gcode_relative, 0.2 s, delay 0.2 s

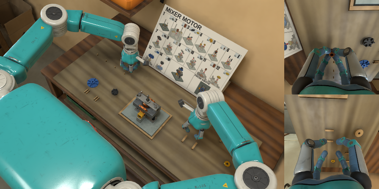R 446 -268 120, -1 1 -100, 73 -68 -1, 37, tips 0 -25 123, 24 0 123, 0 25 123, -25 0 124. L 531 137 77, 1 -1 -100, -71 -71 0, 9, tips 0 12 123, 11 0 123, 0 -11 123, -11 0 123. Base. Camera -55 -352 1034, 45 31 -84, 64 -77 6

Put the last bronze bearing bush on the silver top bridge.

T2 G91 G1 X-18.9 Y-29.9 Z26.1 A0.0 B0.0 C0.0 S0.0
